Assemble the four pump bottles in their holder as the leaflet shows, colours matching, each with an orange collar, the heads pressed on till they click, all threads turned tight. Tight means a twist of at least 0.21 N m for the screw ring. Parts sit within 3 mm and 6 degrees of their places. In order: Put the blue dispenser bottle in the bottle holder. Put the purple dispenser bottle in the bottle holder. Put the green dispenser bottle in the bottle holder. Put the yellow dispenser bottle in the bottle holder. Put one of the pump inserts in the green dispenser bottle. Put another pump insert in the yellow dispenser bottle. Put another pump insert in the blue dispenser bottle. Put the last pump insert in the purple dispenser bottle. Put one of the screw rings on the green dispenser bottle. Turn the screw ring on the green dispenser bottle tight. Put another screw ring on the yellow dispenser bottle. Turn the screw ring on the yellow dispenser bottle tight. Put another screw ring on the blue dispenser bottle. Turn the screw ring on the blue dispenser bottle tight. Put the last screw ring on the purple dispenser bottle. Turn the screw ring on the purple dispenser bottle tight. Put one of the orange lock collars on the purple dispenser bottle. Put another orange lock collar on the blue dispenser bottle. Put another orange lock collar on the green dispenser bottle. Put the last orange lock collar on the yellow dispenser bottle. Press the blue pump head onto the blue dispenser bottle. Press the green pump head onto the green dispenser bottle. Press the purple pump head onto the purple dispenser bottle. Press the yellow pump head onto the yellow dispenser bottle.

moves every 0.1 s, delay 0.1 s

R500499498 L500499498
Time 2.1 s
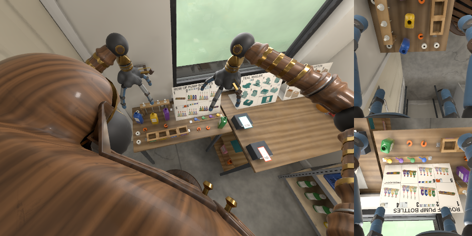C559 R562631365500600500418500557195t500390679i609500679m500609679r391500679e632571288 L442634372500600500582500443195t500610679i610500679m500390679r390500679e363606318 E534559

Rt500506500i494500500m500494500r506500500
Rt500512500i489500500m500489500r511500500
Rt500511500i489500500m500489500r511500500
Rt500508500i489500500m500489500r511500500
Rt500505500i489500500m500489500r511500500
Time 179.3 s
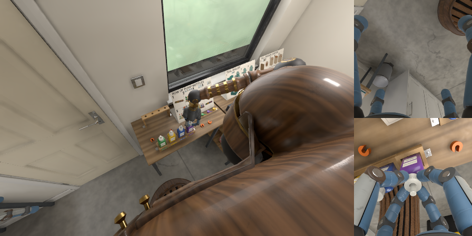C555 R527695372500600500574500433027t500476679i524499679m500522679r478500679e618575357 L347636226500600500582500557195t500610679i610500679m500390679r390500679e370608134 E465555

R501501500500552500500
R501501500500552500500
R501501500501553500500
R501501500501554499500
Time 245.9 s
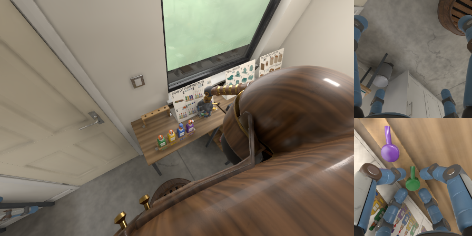C555 R562724415499600501428500430040t500470679i530500679m500529679r471500679e619593351 L347635226500600500582500557195t500610679i610500679m500390679r390500679e369608134 E465555

Rt500506500i494500500m500494500r506500500
Rt500506499i494500499m500493499r506500499
Rt500506499i494500499m500493499r507500499
Rt500501499i498500499m500497499r502500499
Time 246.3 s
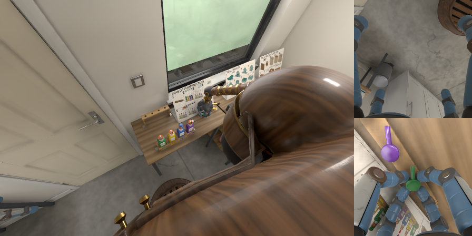C555 R562724415500600501428500430027t500476679i524500679m500523680r477500680e619593351 L347635226500600500582500557195t500610679i610500679m500390679r390500679e369608134 E465555

Rt500505497i492500496m500491495r508500495
Rt500510495i485500492m500485491r515500492
Rt500513494i482500490m500481490r518500490
Rt500512494
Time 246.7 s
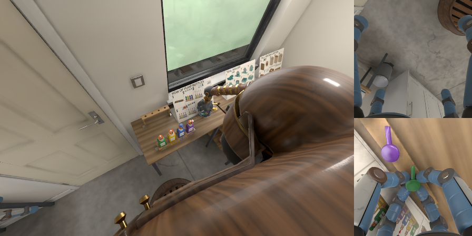C555 R562724415500600501428500430023t500478679i522500679m500521679r479500679e619593351 L347635226500600500582500557195t500610679i610500679m500390679r390500679e369608134 E465555

hold
R500497499m500483490
R500486499
R500473498e505481501
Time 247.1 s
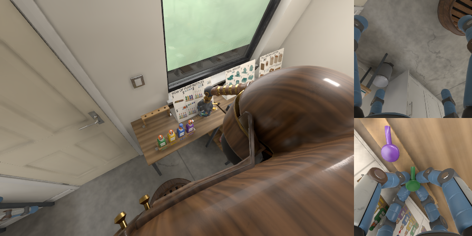C555 R562724415500600501428500430022t500479679i521500678m500520679r479500678e619593351 L347635226500600500582500557195t500610679i610500679m500390679r390500679e369608134 E465555

R497461495500502500500e507473501
R490454491500504500500e508471500
R480454482500506500500e506474500
R470457474499508500500e502477502
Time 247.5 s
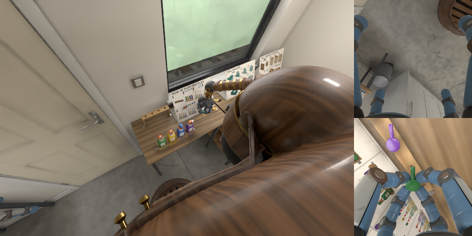C555 R561712414500600501427501432022t500479679i521500678m500520679r479500678e623583351 L347635226500600500582500557195t500610679i610500679m500390679r390500679e369608134 E465555

R463463469499510500500e499482504
R460468466499512500500e495488507
R458473464499514500500e492494509
R456475463499516501500e489497511
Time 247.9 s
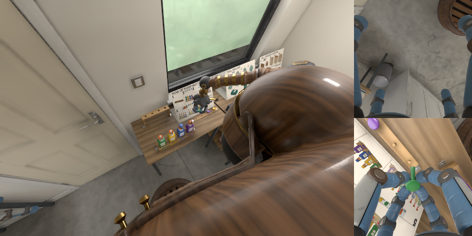C555 R545692401500600501417501444022t500479679i521500678m500520678r479500678e624574352 L347635226500600500582500557195t500610679i610500679m500390679r390500679e369608134 E465555

R455478462499518501500
R456481462499520500500
R455483462499520500500
R455484462499520501500
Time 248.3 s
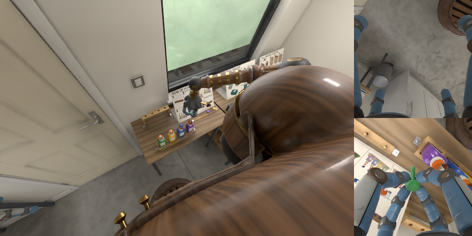C555 R528683387500600501406501465022t500479679i521500678m500520678r479500678e619574357 L347635226500600500582500557195t500610679i610500679m500390679r390500679e369608134 E465555

R455486461499520501500e472515520
R455488461499519500500e466516523
R454489461499517500500e459518524
R454492461499515500500e456521523
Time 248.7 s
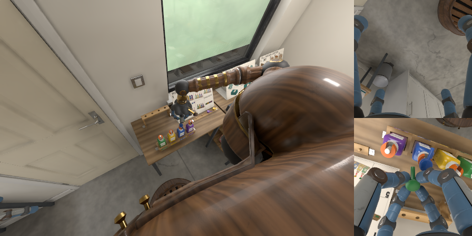C555 R508677371500600501400500495022t500479679i521500678m500520678r479500678e607581365 L347635226500600500582500557195t500610679i610500679m500390679r390500679e369608134 E465555

R454494461500513500500e451522522
R455497461500511500500e447523520
R456501462500508501500e445523516
R460506465500506501500e448522512
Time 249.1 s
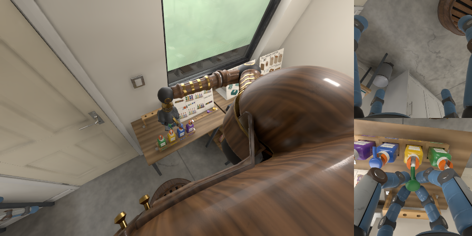C555 R488674354501600501402501517022t500479679i521500678m500520678r479500678e585590375 L347635226500600500582500557195t500610679i610500679m500390679r390500679e369608134 E465555

R472511474499504501500
R485514485499503501500
R495510493
hold
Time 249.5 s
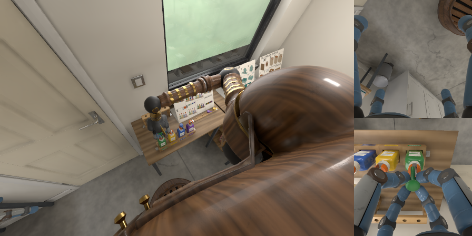C555 R473677341501600500403501526022t500479679i521500678m500520678r479500678e569599378 L347635226500600500582500557195t500610679i610500679m500390679r390500679e370608134 E465555

hold
hold
hold
hold
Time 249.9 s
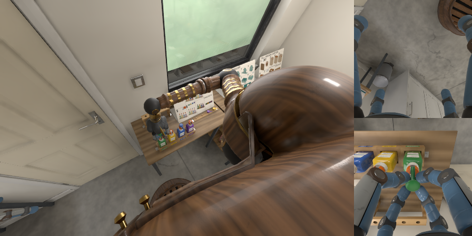C555 R472679340500600500404500527022t500479679i521500678m500520678r479500678e568600378 L347635226500600500582500557195t500610679i610500679m500390679r390500679e370608134 E465555

hold
R502500501
hold
hold
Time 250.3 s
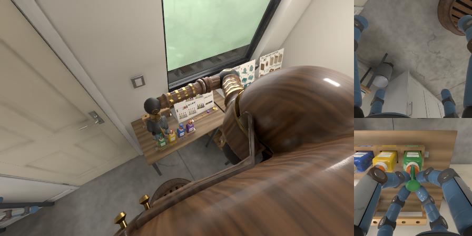C555 R472679341500600500404500527022t500479679i521500678m500520678r479500678e569600378 L347635226500600500582500557195t500610679i610500679m500390679r390500679e370608134 E465555

hold
R502506499501500500500
R502513499501501500500t500512493m501484491r517499491
R502512499
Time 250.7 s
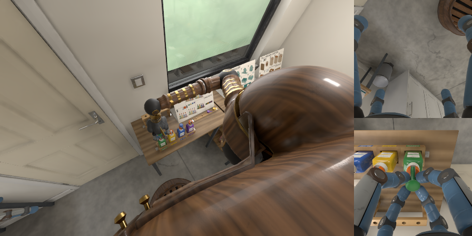C555 R472681341500600500404500527022t500479679i521500678m500520678r479500678e569600378 L347635226500600500582500557195t500610679i610500679m500390679r390500679e370608134 E465555

R502508500
R502506500
R502506499
R502507499
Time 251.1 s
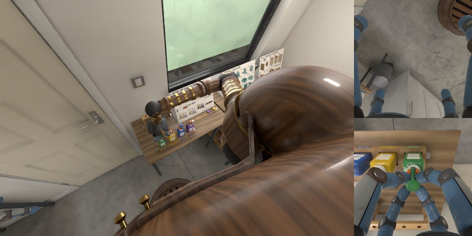C555 R472684341500600501404500527022t500479678i521500678m500520678r480500678e569602377 L347635226500600500582500557195t500610679i610500679m500390679r390500679e370608134 E465555

R501509500
R501508500
hold
R502501499
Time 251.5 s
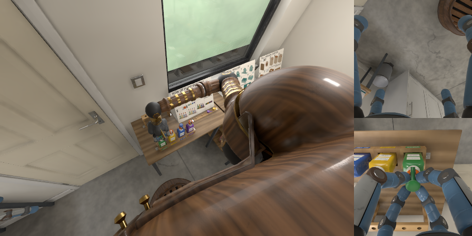C555 R472686341500600501404500527022t500479678i521500678m500520678r480500678e569603377 L347635226500600500582500557195t500610679i610500679m500390679r390500679e370608134 E465555

R502498499
hold
hold
hold
hold
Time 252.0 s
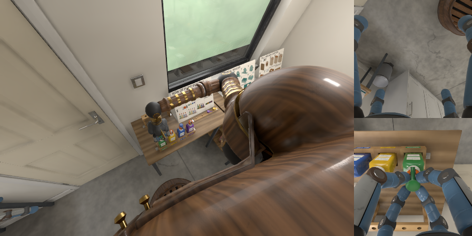C555 R472686341500600501404500527022t500479678i521500678m500521678r480500678e569603377 L347635226500600500582500557195t500610679i610500679m500390679r390500679e370608134 E465555

hold
Rt500507496i490499495m500490495r510500495
R502499500t500501499i498500499m500498499r502500499
Rt500499500i501500500m500501500r499500500
R501499500500499500500t500499500i501500500m500501500r499500500
Rt500499500i501500500m500502500r498500500
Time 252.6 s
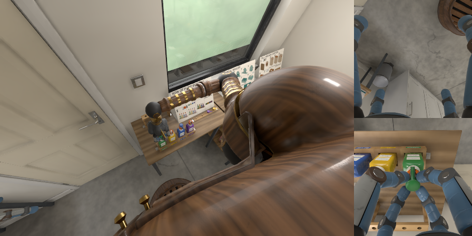C555 R472686341500600501404500527025t500477678i523500679m500522679r478500679e569603377 L347635226500600500582500557195t500610679i610500679m500390679r390500679e370608134 E465555

R501497500t500498499i502500499m500502499r498500499
R502488500t500493500i507500500m500508500r492500500
R504478501t500487500i513500500m500513500r487500500e499486504
R512476508500499500500t500486501i515500501m500515501r485500501
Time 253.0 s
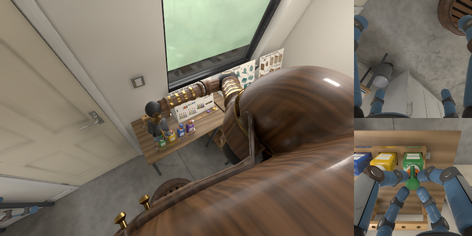C555 R472683341500600501404500526032t500474678i526500678m500525678r475500678e569602377 L347635226500600500582500557195t500610679i610500679m500390679r390500679e370608134 E465555

R522478517500497500500
R535484527500495500500m500506500r494500500
R545490534500493500500
R550497537499491500500e556475482
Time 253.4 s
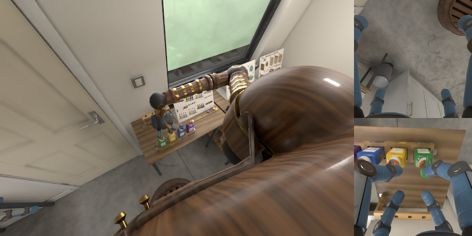C555 R481674348500600501403500522060t500460679i540500679m500539679r461500679e581593377 L347636226500600500582500557195t500610679i610500679m500390679r390500679e370608134 E465555

R550500538500490500500e552473480
R549503539500488499500
R549505538500486499500
R549507538500484500500
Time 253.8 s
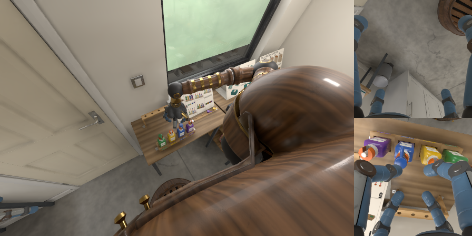C555 R502674364500600501400500507061t500460679i541500679m500540679r460500679e603582367 L347635226500600500582500557195t500610679i610500679m500390679r390500679e369608134 E465555

R549508538500482500500e533481477
R549510537500481500500e526481480
R548511537501480500500e521485482
R548513537501480500500e517490484
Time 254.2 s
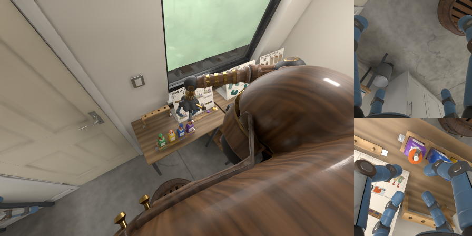C555 R523678381500600500402500480061t500460679i541500679m500540679r460500679e619574357 L347635226500600500582500557195t500610679i610500679m500390679r390500679e369608134 E465555

R548514537501480500500e514493486
R547515537501481500500e512495488
R547517536501483499500
R546520535501485499500
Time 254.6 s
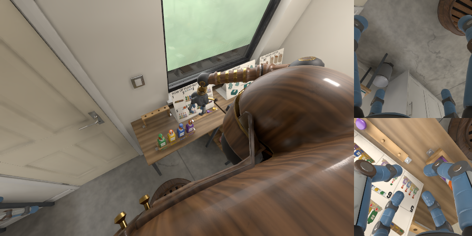C555 R544685398499600500412499452061t500460679i541500679m500540679r460500679e626570350 L347635226500600500582500557195t500610679i610500679m500390679r390500679e369608134 E465555

R545523534501487500500
R544526533501489500500e501514497
R541529532501490500500e497517501
R536535528501492499500e493522504
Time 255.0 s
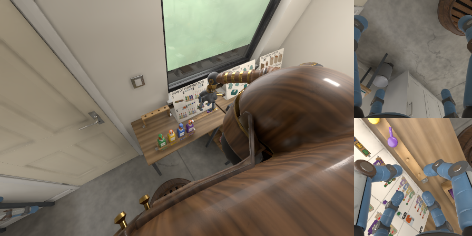C555 R564695413499600500424499435061t500460679i541500679m500540679r460500679e628575347 L347635226500600500582500557195t500610679i610500679m500390679r390500679e369608134 E465555

R530538523501494499500e490527506
R519534515501496499500e491524504
R509527506e492519504
R502514501502499500500
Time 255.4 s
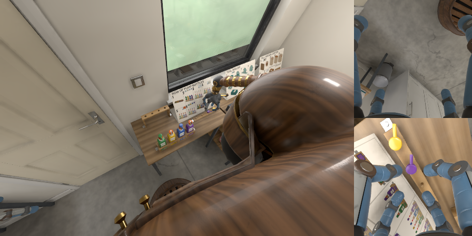C555 R576709423500600499431499428061t500460679i541500679m500540679r460500679e624585349 L347635226500600500582500557195t500610679i610500679m500390679r390500679e369608134 E465555

R499503499
hold
hold
hold
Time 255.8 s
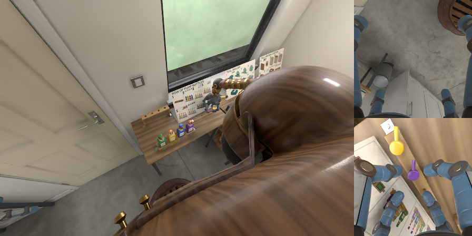C555 R577714424499600500432500427061t500460679i541500679m500540679r460500679e624587349 L347635226500600500582500557195t500610679i610500679m500390679r390500679e369608134 E465555

hold
hold
R499499499
hold
hold
